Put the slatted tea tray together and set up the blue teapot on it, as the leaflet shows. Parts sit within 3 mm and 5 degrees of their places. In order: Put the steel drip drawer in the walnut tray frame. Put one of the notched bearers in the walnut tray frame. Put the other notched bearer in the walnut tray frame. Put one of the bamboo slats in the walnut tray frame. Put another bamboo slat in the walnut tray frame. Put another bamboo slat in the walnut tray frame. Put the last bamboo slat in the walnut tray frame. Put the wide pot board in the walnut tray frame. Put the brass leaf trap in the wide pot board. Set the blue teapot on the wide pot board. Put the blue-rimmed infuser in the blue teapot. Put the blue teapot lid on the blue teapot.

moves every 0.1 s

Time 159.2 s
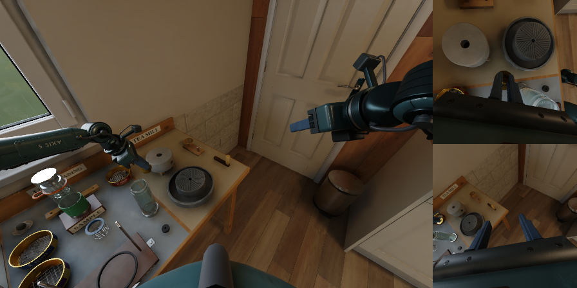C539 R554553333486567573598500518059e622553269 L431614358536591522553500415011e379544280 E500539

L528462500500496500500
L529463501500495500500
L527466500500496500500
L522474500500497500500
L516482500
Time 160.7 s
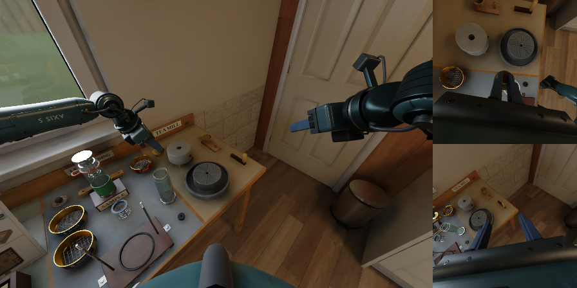C539 R553553333486567573598500518059e623553267 L447593358534591525560499420011e384535288 E500539

B475502568
B473502572
L501500500 B473502572
B475501568
B478501562
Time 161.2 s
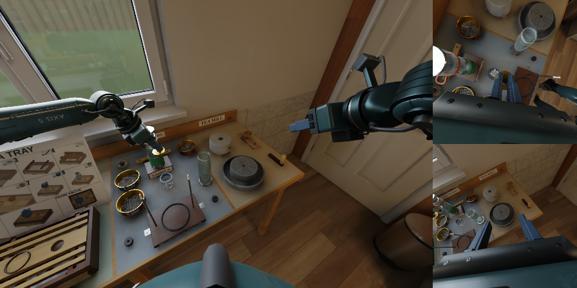C539 R554553333487567573598500518059e622553269 L447593358535590525560499420011e383535285 E500539

L501500501500500501500 B481502553
B484502542
B489501529
B495500515
B499501508
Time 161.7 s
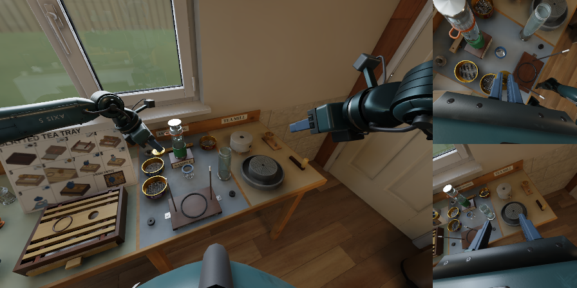C539 R554553333487567573598500518059e622553269 L447593358534591525560500420011e382535285 E500539

B500504514
B500507528
B499511543
B498514555
B497516563
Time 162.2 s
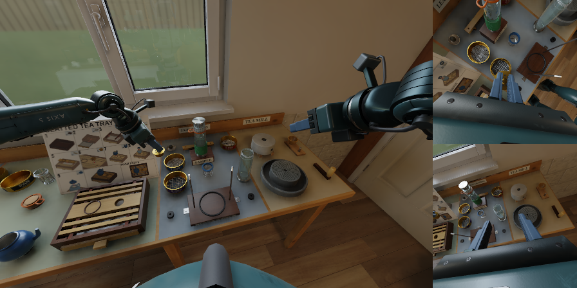C539 R553553333486567573598500518059e624553265 L447593358534591525560500420011e385535287 E500539

B497517569
B497518572
B497518572
B497517568
B497515562
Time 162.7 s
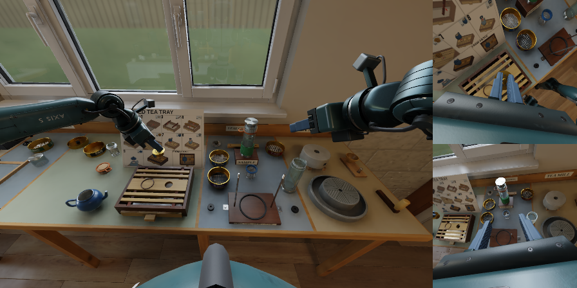C539 R554553333487567573598500518059e624553266 L447593358534591525560500420011e385535287 E500539

B498513553
B499510541
B499507528
B499503513
hold
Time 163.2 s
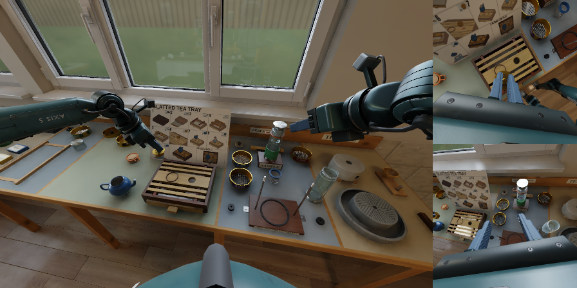C539 R554553333487567573598500518059e622553269 L447593358534591525560500420011e383535285 E500539

hold
hold
hold
hold
hold
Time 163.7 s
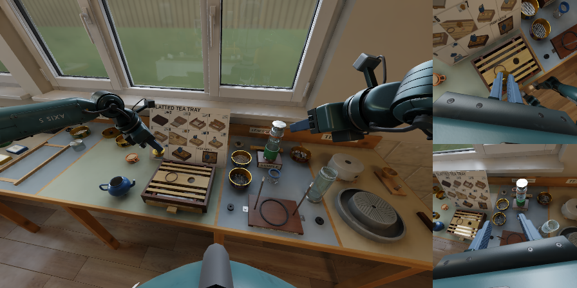C539 R553553333486567573598500518059e622553269 L447593358534591525560500420011e382535285 E500539

L509510500500499500500
L519522500500497500500
L527532501500496500500
L531538501500495500500
L533539500500495500500
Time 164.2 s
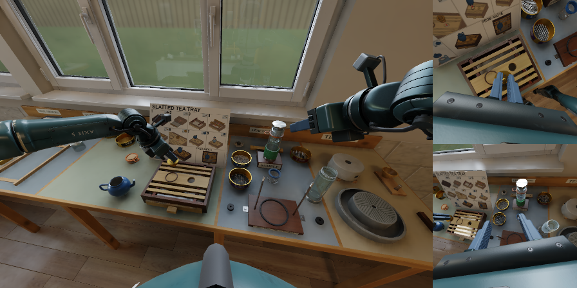C539 R554553333486567573598500518059e622553269 L460608358532591527565500424011e388539291 E500539

L532538500500495500500
L529537501500495500500
L526535501501495500500
L518530500e517511510
L509523500500499500500
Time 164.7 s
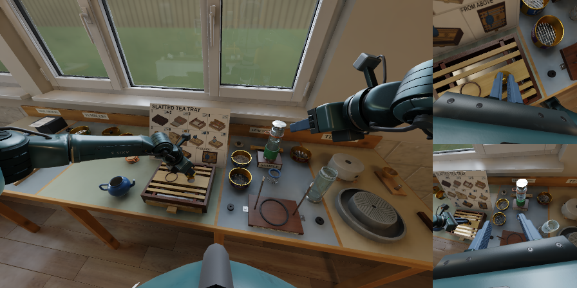C539 R553553333486567573598500518059e622553269 L473627358530591530571500429011e400547299 E500539

L503513500
hold
hold
hold
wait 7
L497500501
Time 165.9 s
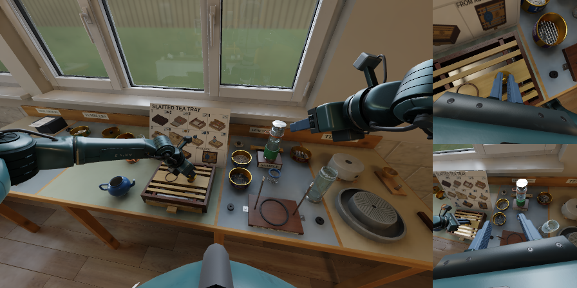C539 R553553333486567573598500518059e622553269 L474629358530591530571500429011e402549300 E500539

L495501502501500499500
L496504502
L499507500
L500508500
L500509500
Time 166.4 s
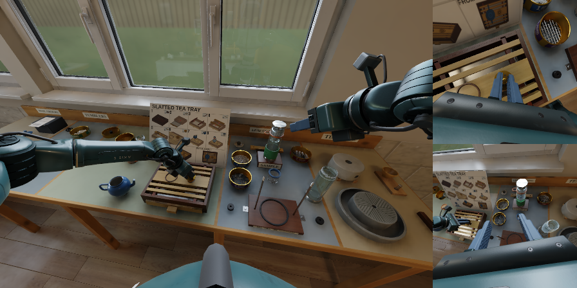C539 R553553333486567573598500518059e622553269 L472631359531590530571500429011e401550299 E500539

L500508500
L500508500
L500508500
L500508500
hold
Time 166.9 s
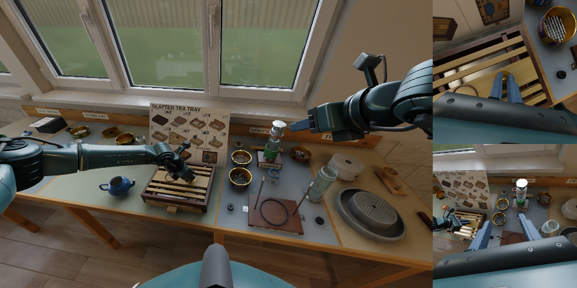C539 R553553333486567573598500518059e622553269 L472635359531590530571500429011e402553299 E500539

L500501500
hold
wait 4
L500501500500500500511
hold
hold
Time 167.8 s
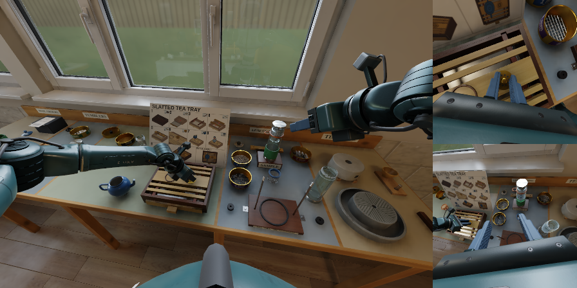C539 R553553333486567573598500518059e622553269 L472636359531590531571500429021e402553299 E500539

L500500500
L500493500
L500481500
L496474501500496500500
L488476500501490500500
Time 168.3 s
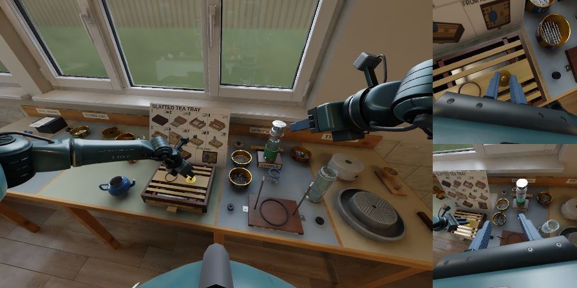C539 R553553333486567573598500518059e622553269 L471628359529590532574500433022e400550299 E500539

L482482500501486500540
L478489501501483500540
L476494501501481500540
L476496501502481500540
L476498500502481499540e491498493
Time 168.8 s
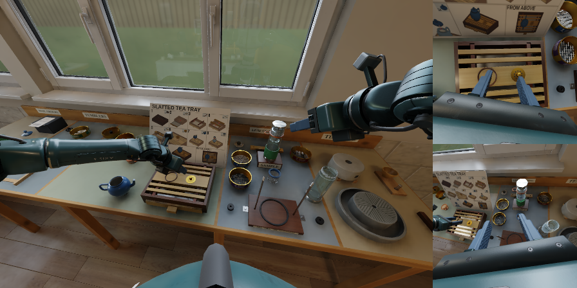C539 R553553333486567573598500518059e622553269 L458623359517589543592501460058e393547294 E500539

L476499500501481499540
L475500500501481500540
L475501499501481500534
L476500499501481500500
L475500499501481500500
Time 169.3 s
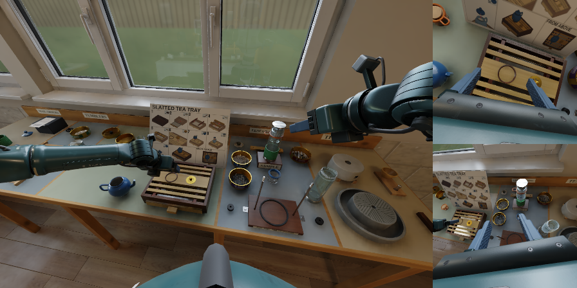C539 R554554333486567573598500518059e622554268 L445623359501588548600501496103e388548290 E500539

L475500499501481501500
L475500499501481501500
L476500499502481500500e496498497
L475500499502481500500e498500498
L475499499501481501500e497500497
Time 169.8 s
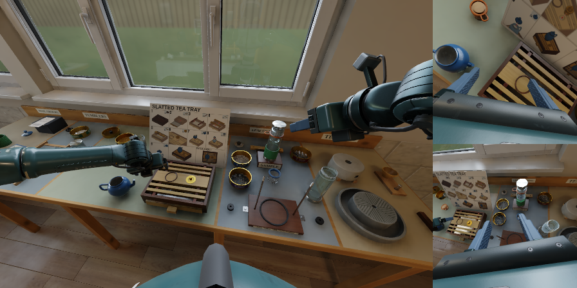C539 R553553333486567573598500518059e622553269 L432623359485586548596501528105e386548288 E500539

L475500498501481501500
L475501497501481501500
L475500498501481501500
L476500498501481501500
L476500497501481501500
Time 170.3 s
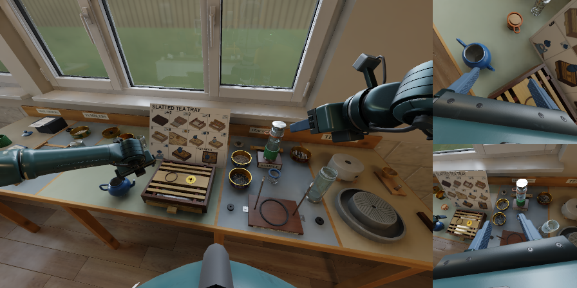C539 R554553333486567573598500518059e622553269 L418623358466585540577501564105e385549287 E500539

L476500497501482501500
L476499497501481502500
L476500497500481502500
L476501497500482501500
L476501497501481501500e501499501
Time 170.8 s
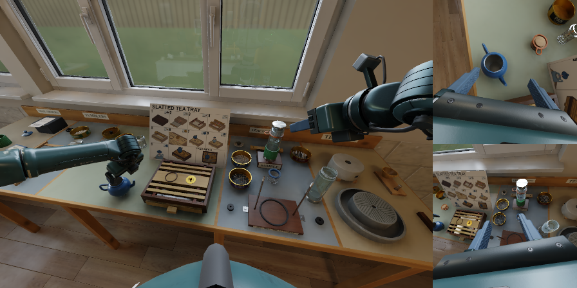C539 R553553333486567573598500518059e622553269 L404623356452584527550501587105e385550287 E500539

L476502497501481501500
L477503497501482502500
L478506496501482502500
L482511497501485501500
L490517498500491500500
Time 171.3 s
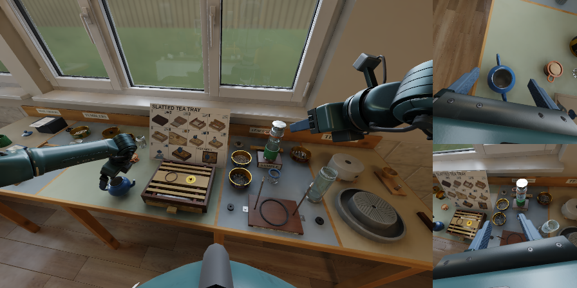C539 R553553333486567573598500518059e622553269 L393627355444582511520500598105e387552288 E500539

L496516499500496500500
hold
hold
L500500500
hold
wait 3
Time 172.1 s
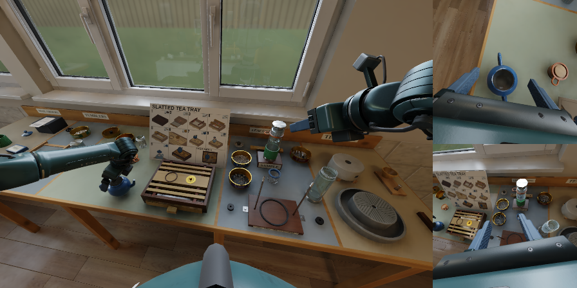C539 R553553333486567573598500518059e622553269 L392630355444582511518500598105e388554289 E500539

L499511500500501500500
L498522500500502500500
L498525500500502501500
L499521501
L500518500
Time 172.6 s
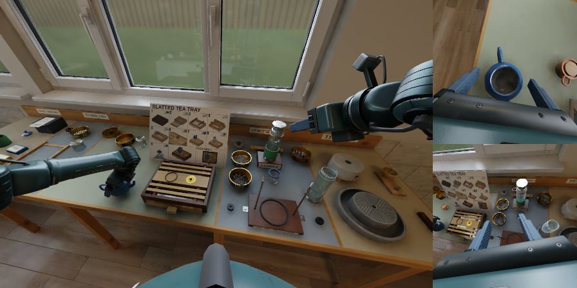C539 R553553333486567573598500518059e622553269 L391640355443582512521500598105e390559290 E500539

L500517500
L499516500
L499513500
L500508500
hold
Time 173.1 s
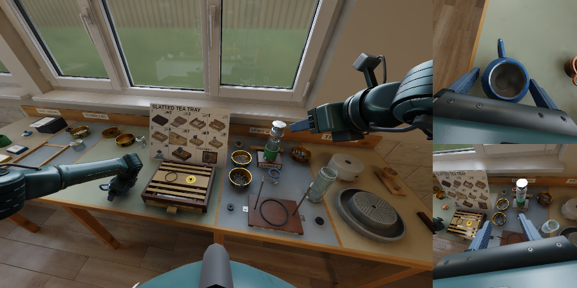C539 R553553333486567573598500518059e622553269 L391647355443582512521500598105e393563290 E500539

L500500500
L500500500500500500492
hold
L500500500500500500492
L500500500500500500492
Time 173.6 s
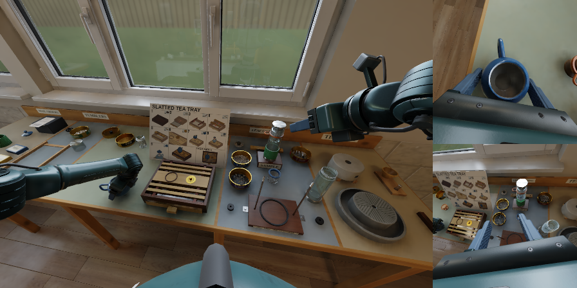C539 R553553333486567573598500518059e622553269 L391647355443582512521500598090e393563291 E500539

L500500500500500500492
L500500500500500500492
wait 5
L500498500
L500488500
L500476500500501500500
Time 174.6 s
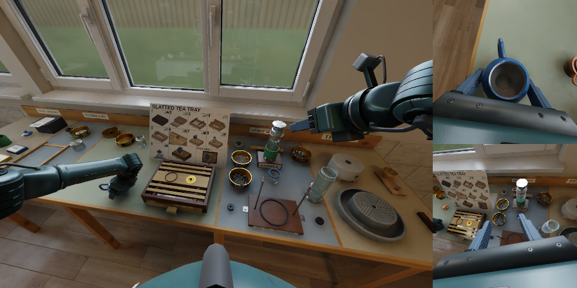C539 R554553333486567573598500518059e622553268 L391645355443582512521500598088e392562290 E500539

L503470501500502500500e490482497
L505468501500504500500e490480497
L510469503500509500500
L514473504500514500500
L517480505500518500500
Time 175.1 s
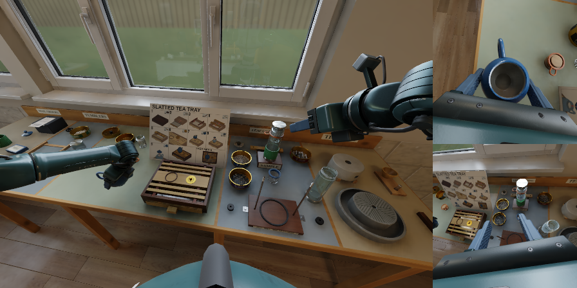C539 R553553333486567573598500518059e622553268 L395631355445582518531500595088e387553288 E500539

L518487504500519500500
L519493504500518500500
L520497505500518500500
L519498505500518500500
L519499504500519499500
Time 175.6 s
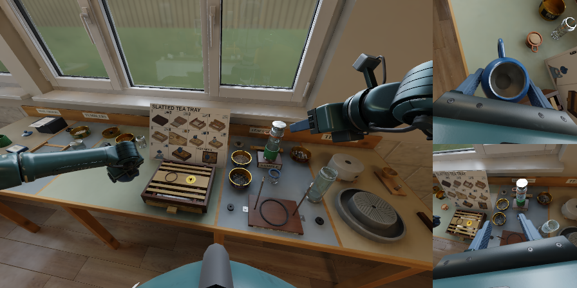C539 R553553333486567573598500518059e622553268 L406626358456582537565500576088e384551286 E500539

L519499504500519499500
L520499504500518500500
L520499504500518500500e499495500
L520499503500519500500
L520499503500519500500
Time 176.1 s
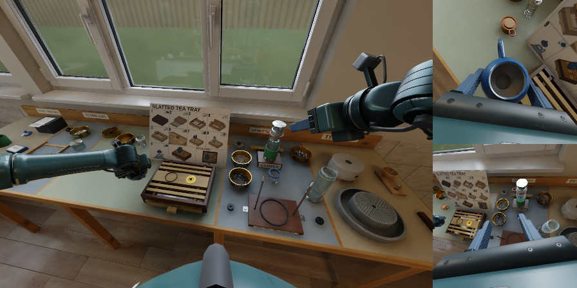C539 R553553333486567573598500518059e622553269 L417625360472582550587500549088e383549284 E500539

L520499503500518500500
L520498503500518500500
L520498503501519499500
L520498503501519499500
L520499502500518500500e501494502
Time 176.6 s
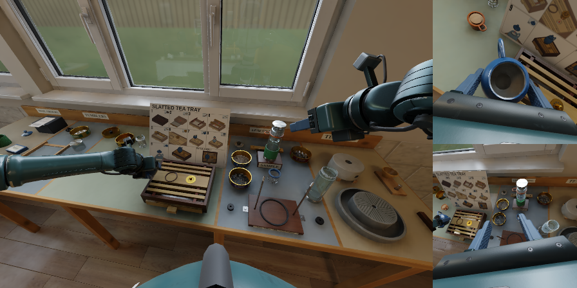C539 R553553333486567573598500518059e622553269 L428624362492582557599500515088e382548284 E500539

L521498502500518500500
L521497502500518500500
L520498502500518500500
L520498502500519500500
L520498502500519500500
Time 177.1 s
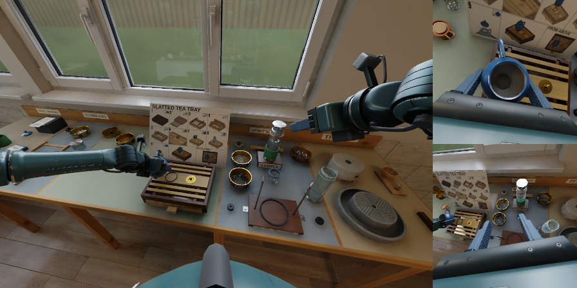C539 R553553333486567573598500518059e622553269 L439624363511582556598500480088e383546285 E500539

L520498501500518500500
L520499501500518500500e506491507
L518501501500517499500
L513506500500512499500
L506511500500506500500
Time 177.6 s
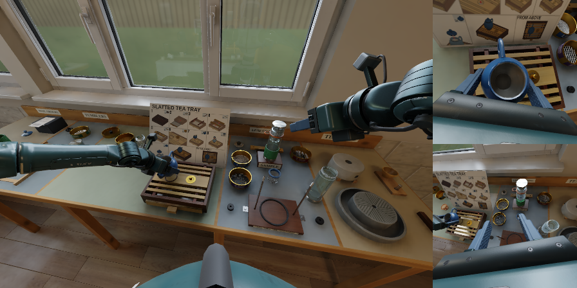C539 R553553333486567573598500518059e622553269 L449625363528582550587500451088e386543289 E500539

L502509500
hold
hold
hold
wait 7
L501500500499501501500
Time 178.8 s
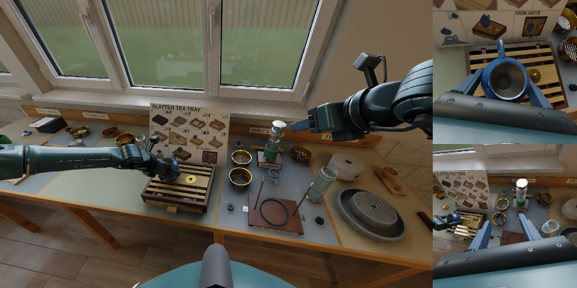C539 R553553333486567573598500518059e622553269 L449627363529582549586500449088e387544289 E500539

L501501500499501503500
L501504500499501502500
L500506500
L500507500500500500500
L500507500
